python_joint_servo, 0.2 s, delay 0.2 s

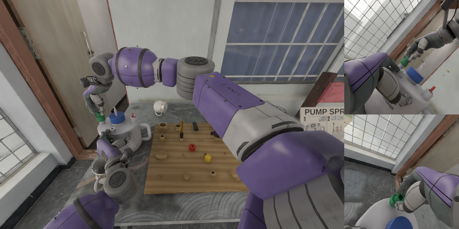R joints 139 35 -100 66 92 -57 16, 714 -184 191, 0 0 -100, 96 29 0, 19, tips 15 29 125, 24 63 125, 6 62 126, -10 40 66. L joints 85 2 -80 90 -38 -66 160, 594 -201 132, 61 -78 -13, -79 -58 -20, 42, tips 15 -8 125, 15 -86 125, 6 -44 74, -10 -40 66. Torso joints 287. Base. Head -48 31. Camera 182 -67 443, 58 -64 -51, -74 -67 0
right.servo_j([2.431, 0.607, -1.753, 1.145, 1.605, -0.992, 0.273])
right.gripper.move(0.019)
right.move_thumb(0.015, 0.029, 0.125)
right.move_index(0.024, 0.063, 0.125)
right.move_middle(0.006, 0.062, 0.126)
right.move_ring(-0.010, 0.040, 0.066)
left.servo_j([1.489, 0.041, -1.394, 1.579, -0.666, -1.152, 2.786])
left.gripper.move(0.042)
left.move_thumb(0.015, -0.008, 0.125)
left.move_index(0.015, -0.086, 0.125)
left.move_middle(0.006, -0.044, 0.074)
left.move_ring(-0.010, -0.040, 0.066)
torso.move(0.287)
base.move(0.000, 0.000, 0.000)
head.move(-0.838, 0.535)

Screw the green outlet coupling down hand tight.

right.servo_j([2.460, 0.594, -1.799, 1.187, 1.507, -1.014, 0.523])
right.gripper.move(0.002)
right.move_thumb(0.016, 0.037, 0.123)
right.move_index(0.023, 0.061, 0.124)
right.move_middle(0.006, 0.060, 0.124)
right.move_ring(-0.010, 0.040, 0.063)
left.servo_j([1.486, 0.041, -1.394, 1.579, -0.658, -1.152, 2.787])
left.gripper.move(0.040)
left.move_index(0.013, -0.080, 0.125)
head.move(-0.836, 0.535)
